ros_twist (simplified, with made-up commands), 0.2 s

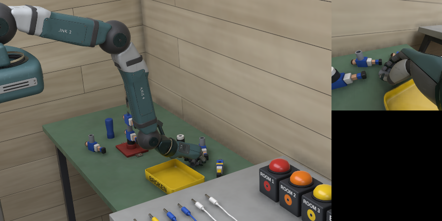R 648 2 721, 44 46 -77, 72 -69 0, 10, tips 16 34 123, 21 57 125, 4 61 126. Base. Camera -279 -1469 1600, 46 81 -37, 85 -52 -8

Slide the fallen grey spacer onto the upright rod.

twist: {linear: {x: 0.000, y: 0.001, z: 0.003}, angular: {x: 0.00, y: 0.00, z: 0.00}}
gripper: {position: 0.000}
thumb: {thumb_x: -0.005, thumb_y: 0.004, thumb_z: 0.000}
index: {index_x: 0.000, index_y: 0.000, index_z: 0.000}
middle: {middle_x: 0.000, middle_y: 0.000, middle_z: 0.000}
cmd_vel: {linear: {x: 0.000, y: 0.000}, angular: {z: 0.00}}
